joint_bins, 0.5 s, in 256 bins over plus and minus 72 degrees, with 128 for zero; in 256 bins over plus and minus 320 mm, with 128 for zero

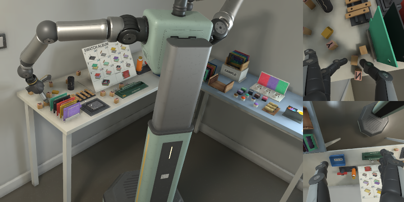R joints 137 45 -126 131 -69 23 50, 408 -219 366, 0 0 -100, -50 86 0, 126, tips 0 -75 145, 23 74 147, 0 74 147, -23 74 147. L joints 25 90 -77 76 -27 35 100, 322 604 53, 23 -40 -89, -96 -26 -13, 30, tips 0 25 145, 23 -96 135, 0 -23 146, -23 -103 129. Torso joints 856. Base. Camera -1231 642 1074, 77 -35 -54, -32 -94 15

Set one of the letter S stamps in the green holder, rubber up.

128 128 128 128 128 128 128 255 128 128 128 128 128 128 128 128 128 128 128 128 126 123 127 122 131 128 127 43 128 127 128 128 127 127 128 129 128 128 128 128 128 128 128 128
